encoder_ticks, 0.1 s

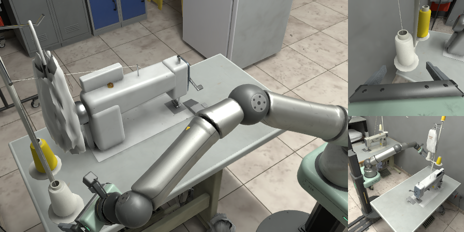R joints 33 62 50 62 -102 68 94, 783 -272 220, 38 -71 -60, -88 -48 0, 109. Torso joints 489. Base. Camera 831 247 992, -39 -60 -70, -83 56 -1
2421,2753,2622,2753,892,2819,3116,109,489,0,0,2048

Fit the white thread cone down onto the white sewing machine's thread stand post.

2421,2714,2621,2837,902,2843,3174,110,489,0,0,2048
